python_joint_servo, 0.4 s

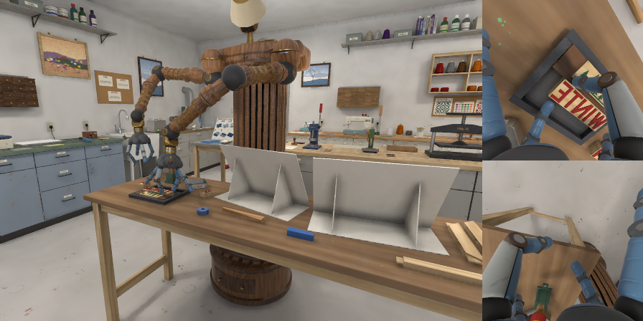R joints 91 101 -134 115 81 -46 -126, 392 -611 907, 0 1 -100, -86 51 0, 58, tips 0 -39 179, 147 0 157, 0 39 179, -146 0 157. L joints -6 85 -126 82 77 -55 -82, 611 -174 842, 17 0 -99, 99 2 17, 58, tips 0 39 179, 145 0 158, 0 -39 179, -146 0 158. Torso joints 453. Base. Camera 1493 707 1236, -87 -46 -20, -47 88 0
right.servo_j([1.589, 1.755, -2.334, 2.002, 1.407, -0.798, -2.198])
right.gripper.move(0.058)
right.move_thumb(0.000, -0.039, 0.179)
right.move_index(0.147, 0.000, 0.157)
right.move_middle(0.000, 0.039, 0.179)
right.move_ring(-0.146, 0.000, 0.157)
left.servo_j([-0.102, 1.480, -2.192, 1.433, 1.349, -0.955, -1.433])
left.gripper.move(0.058)
left.move_thumb(0.000, 0.039, 0.179)
left.move_index(0.145, 0.000, 0.158)
left.move_middle(0.000, -0.039, 0.179)
left.move_ring(-0.146, 0.000, 0.158)
torso.move(0.453)
base.move(0.000, 0.000, 0.000)

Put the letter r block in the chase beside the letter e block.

right.servo_j([1.588, 1.753, -2.335, 2.002, 1.404, -0.797, -2.196])
right.move_ring(-0.147, 0.000, 0.157)
left.servo_j([-0.022, 1.540, -2.156, 1.525, 1.469, -0.989, -1.539])
left.gripper.move(0.063)
left.move_thumb(0.000, 0.042, 0.179)
left.move_index(0.146, 0.000, 0.157)
left.move_middle(0.000, -0.041, 0.179)
torso.move(0.454)
